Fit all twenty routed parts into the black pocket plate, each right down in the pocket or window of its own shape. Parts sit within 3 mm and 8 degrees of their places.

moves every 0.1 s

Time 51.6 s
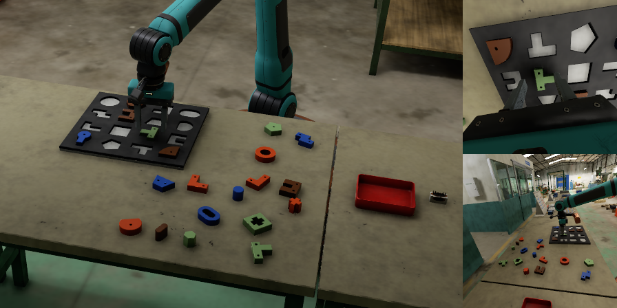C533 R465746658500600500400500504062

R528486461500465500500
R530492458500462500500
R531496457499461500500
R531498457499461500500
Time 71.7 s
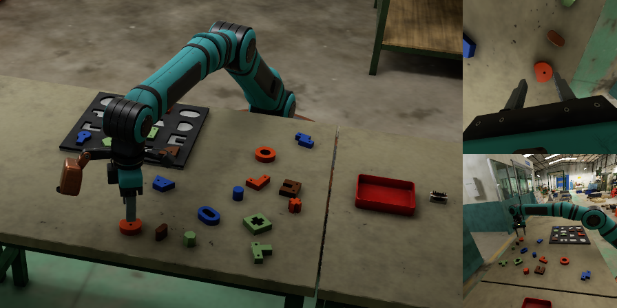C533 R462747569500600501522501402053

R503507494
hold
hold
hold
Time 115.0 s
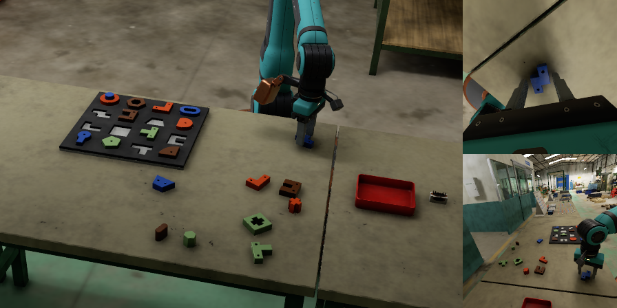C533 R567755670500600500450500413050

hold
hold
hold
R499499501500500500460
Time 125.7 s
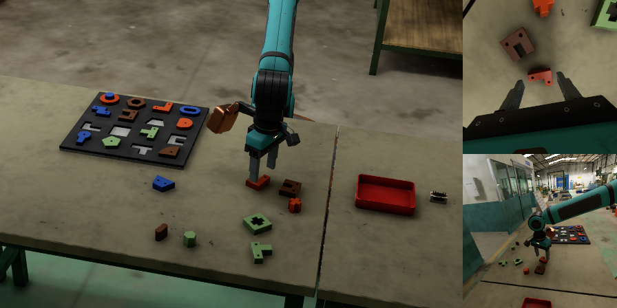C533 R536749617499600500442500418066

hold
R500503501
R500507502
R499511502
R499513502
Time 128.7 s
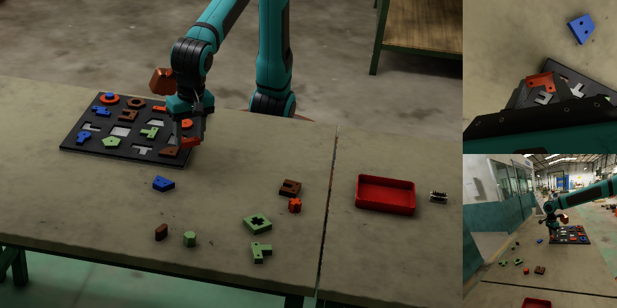C533 R487742639500600500411500454051

R434499530500519501500
R434499530500519501500
R434499530500519500500
R433499529500519500500
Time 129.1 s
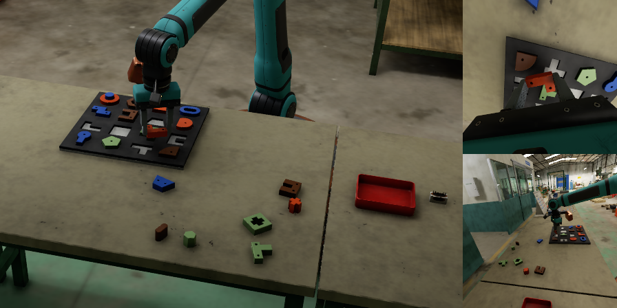C533 R466742648500600500403500474051

R433499529500519501500
R434499529500519501500
R434499530501520501500
R436501529501519501500
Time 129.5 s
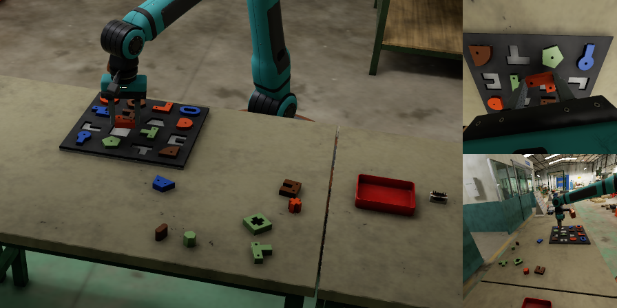C533 R445742658501600500400501496051

R439505527500518501500
R448510523500515501500
R458514519500512500500
R471517513500508500500
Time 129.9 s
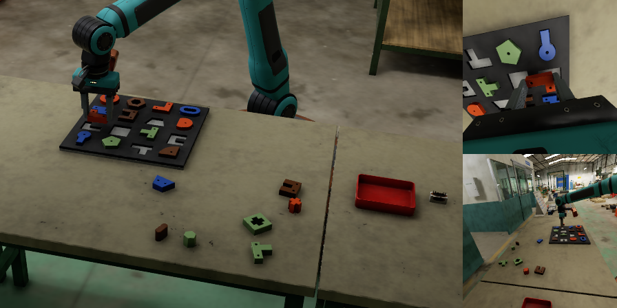C533 R427745665500600500401500513051

R484517508500505500500
R494512504
hold
hold
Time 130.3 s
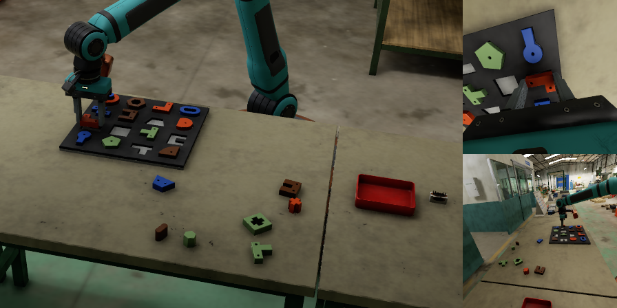C533 R423750667500600500402501518051

hold
R501499501
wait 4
R502498501
hold
hold
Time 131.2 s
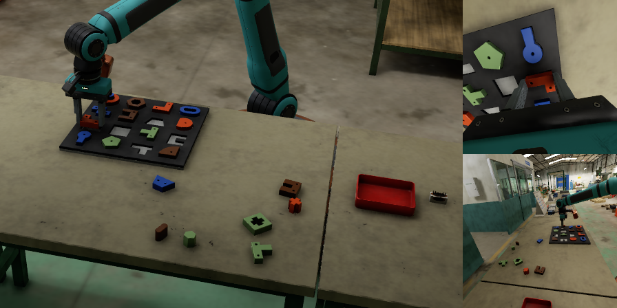C533 R423750667500600500402501518051

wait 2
R501499501
R501501501
R501503501
R501504501
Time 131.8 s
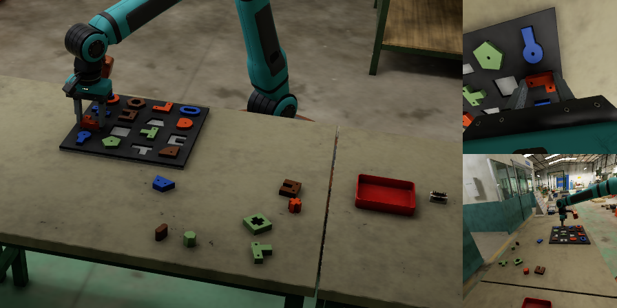C533 R423751667501600500402501518051

R501505501
R501506501
R501506501
hold
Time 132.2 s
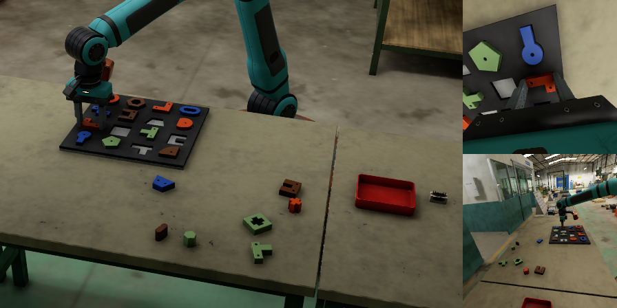C533 R423753667501600500402501518051

hold
R501500500500500500510
R501500500500500500507
hold
R501494501
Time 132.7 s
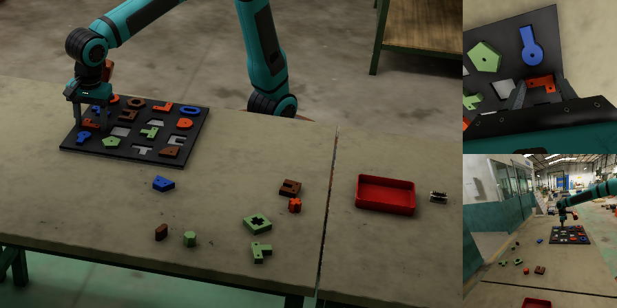C533 R423754667500600500402500518058

R501488501
R507480496500499500500
R518474487500497500500
R532475476500494500500
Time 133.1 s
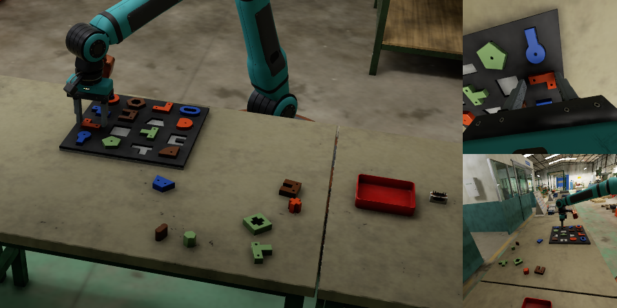C533 R425749666500600500401500517058

R544479466500492500504
R552486460499490500500
R557492456499489500500
R558495455499489500500
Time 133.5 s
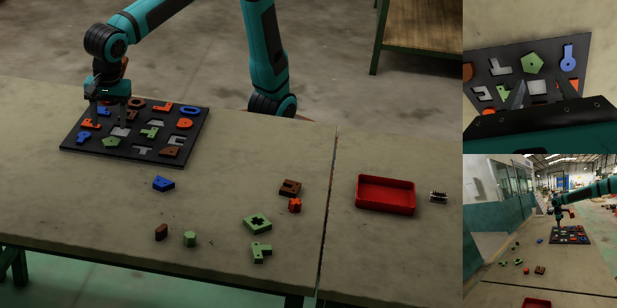C533 R439744654500600500400500507062

R559497455500489500500
R559498455500489500500
R559499454500488500500
R559498454499488500500
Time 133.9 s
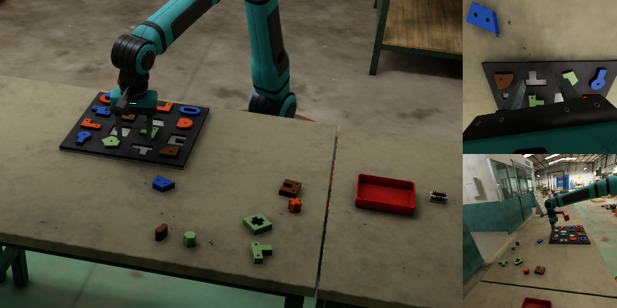C533 R458744639500600501400500495062

R559499454499488499500
R559499454499489499500
R559499454500489499500
R559498454500489500500
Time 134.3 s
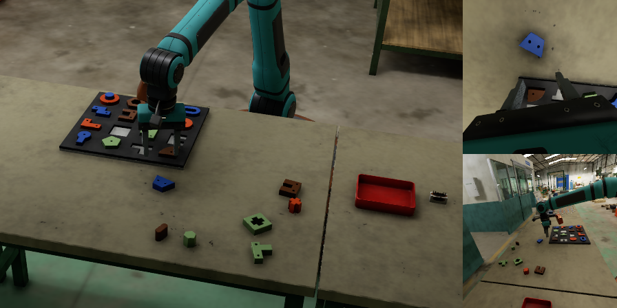C533 R476744624500600500402500482062

R560499454500488500500
R559499454499488500500
R559499455499489499500
R559499455499489499500
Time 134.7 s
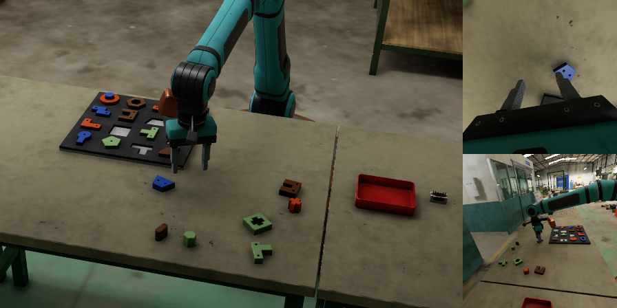C533 R494744608499600501405500469062

R559498454499489499500
R560499454500488500500
R559499454500488500500
R558500456500489500500
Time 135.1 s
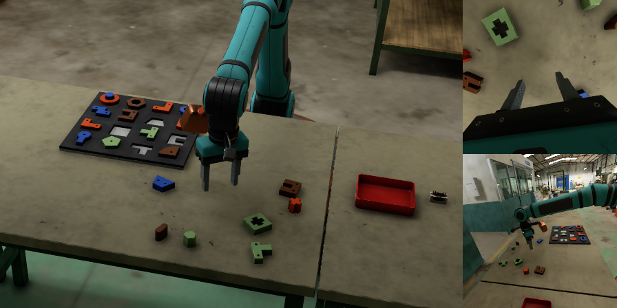C533 R513744593500600501409500457062

R555501458499490500500
R549504463499491499500
R541507468499492499500
R529509477499494499500
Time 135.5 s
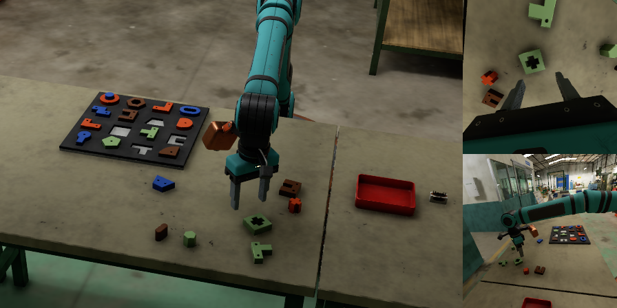C533 R529745580500600500414500448062

R519511486
R509509494
hold
hold
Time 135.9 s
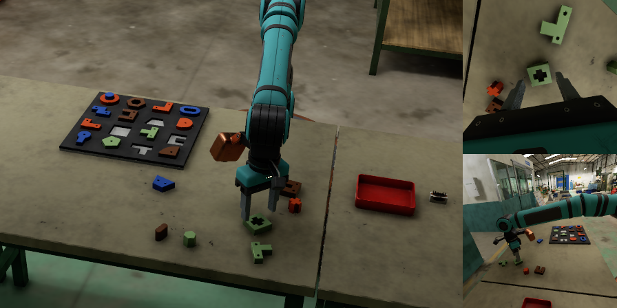C533 R533748576500600500416500446062

R501500501
hold
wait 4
R499499501
hold
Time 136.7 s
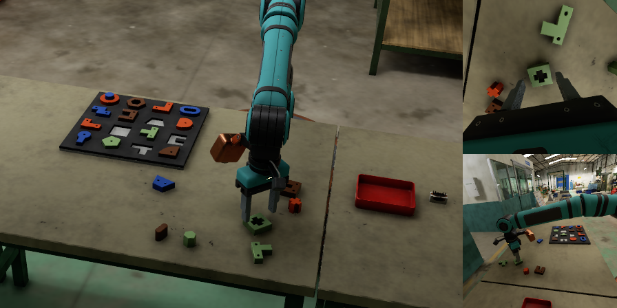C533 R533749576500600500416500446062

hold
hold
R500499501
R500502501
R500506502
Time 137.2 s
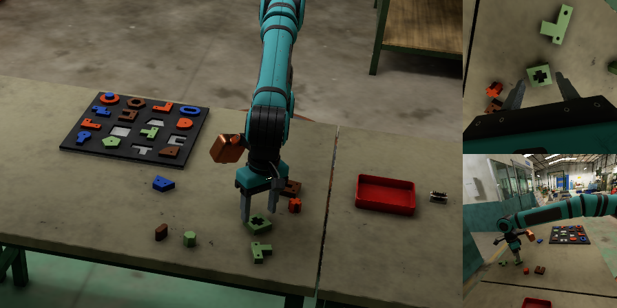C533 R533749577500600500416500446062

R500511502
R500513502
R500512501
R500510501
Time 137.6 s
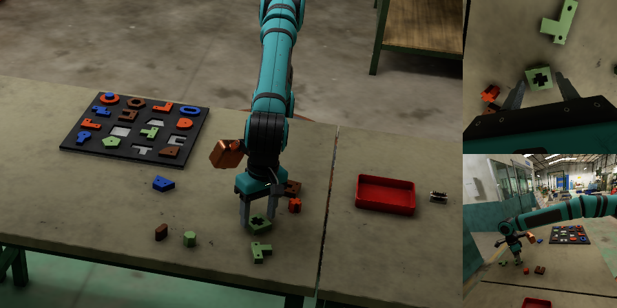C533 R533754577500600500416500446062

R500507501
hold
R500501501
hold
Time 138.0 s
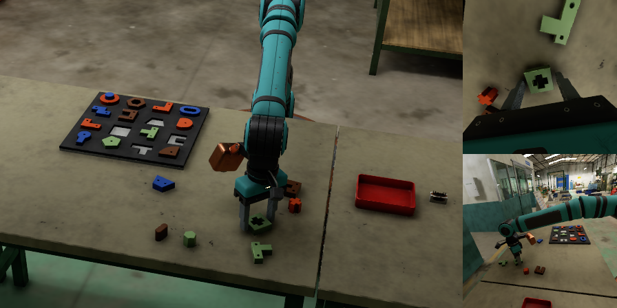C533 R533755577500600500416500446062

R500499501500500500460
R500499500500500500460
R500498500500500500460
R500498501500500500490
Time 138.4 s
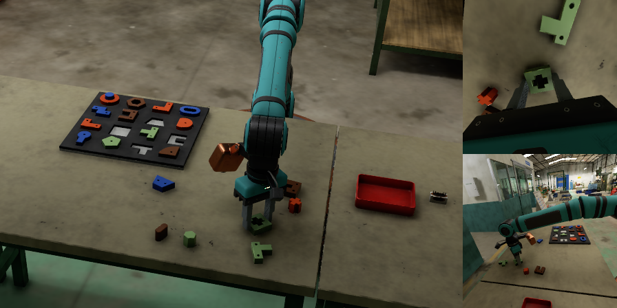C533 R533755577500600500416500446047

R500495501500500500490
R500489501500500500490
R496480505500499500500
R489470512500497500500
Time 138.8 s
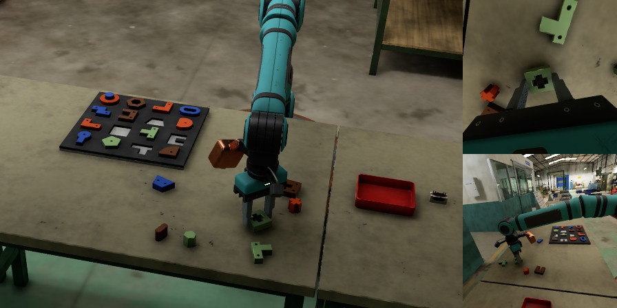C533 R532752577500600500416500445047

R477467524500494500500
R465469535500491500500
R455476544500489500500
R450484549500487501500
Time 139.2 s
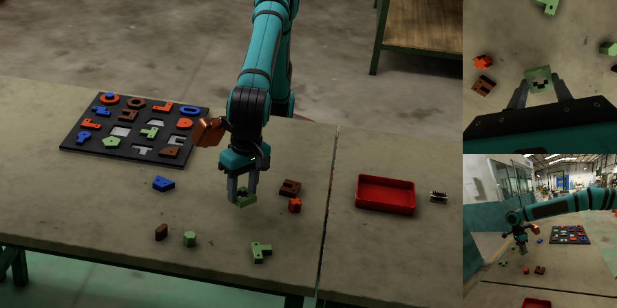C533 R521743588501600500422500437047

R448491552500487501500
R448495553500487501500
R447497553500487501500
R447498553500486501500
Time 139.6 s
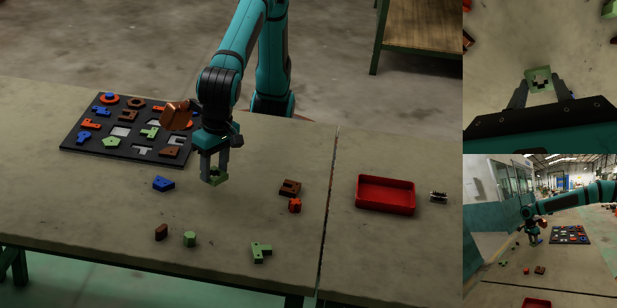C533 R505742605500600499432500426047

R447498553500486500500
R447498553500486500500
R447498553501487501500
R448498553501487501500
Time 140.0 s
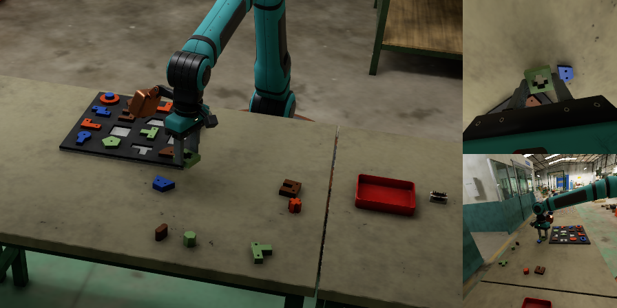C533 R488742621501600500445500417047

R448498553501487501500
R448498552500486501500
R447499553500486501500
R447498553500486501500
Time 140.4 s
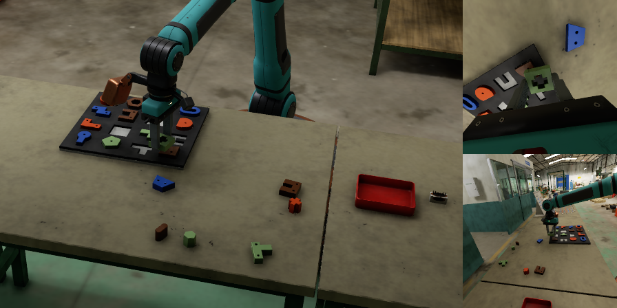C533 R471742638500600500458500409047

R447499553500487500500
R448499553500487500500
R449502551500487501500
R452505549500487501500
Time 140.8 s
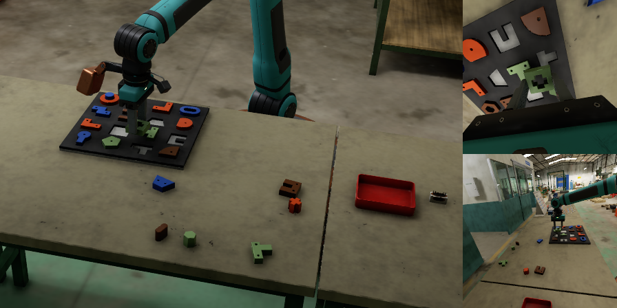C533 R454743655501600499472500404047

R458509543501489501500
R466514535501491501500
R476517524500494501500
R487517514
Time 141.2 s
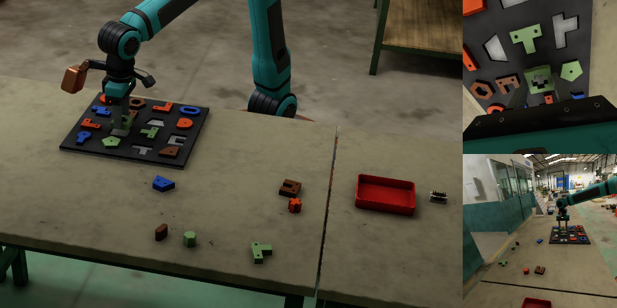C533 R443747665500600500481500402047

R495512507500498500500
R499507503
hold
hold
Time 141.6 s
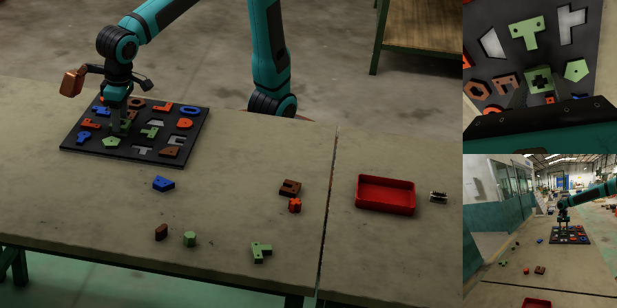C533 R442750666500600500483500402047

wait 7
R501500500
R501502500
R501505500
R501506501
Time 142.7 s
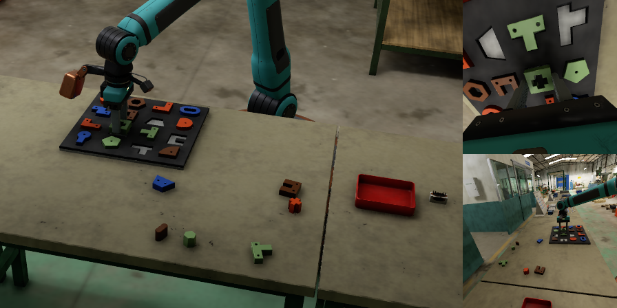C533 R443751666500600500483500402047

R501506501
R501505501
hold
hold
